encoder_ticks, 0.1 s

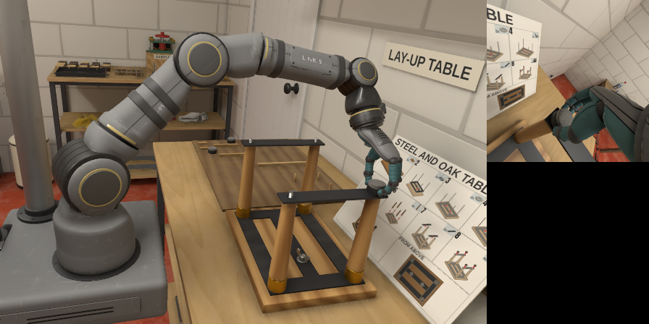R joints -20 39 -24 63 -21 75 86, 584 -52 260, 0 1 -100, 17 -99 -1, 28, tips 13 18 104, 20 59 105, 5 58 105. Torso joints 583. Base. Camera 124 -592 571, 29 87 -40, 96 -28 9
1824,2495,1769,2764,1805,2906,3024,28,13,18,104,20,59,105,5,58,105,583,0,0,2048

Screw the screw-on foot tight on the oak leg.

1846,2603,1752,2592,1846,3071,3131,15,14,18,104,20,60,105,5,59,105,583,0,0,2048
